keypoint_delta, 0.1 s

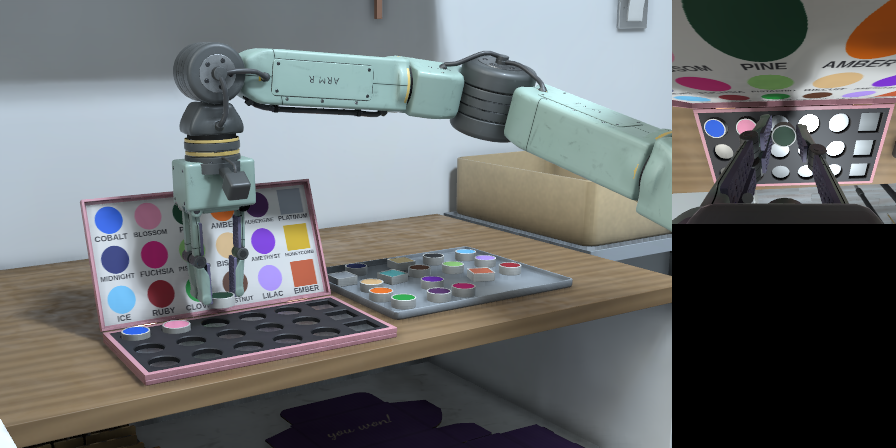R -141 287 1058, 1 100 0, 89 -1 46, 31. Base. Camera 345, 0 20 98, 100 1 0

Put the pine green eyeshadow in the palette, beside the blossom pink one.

R493511497504500501494500499 B500500500
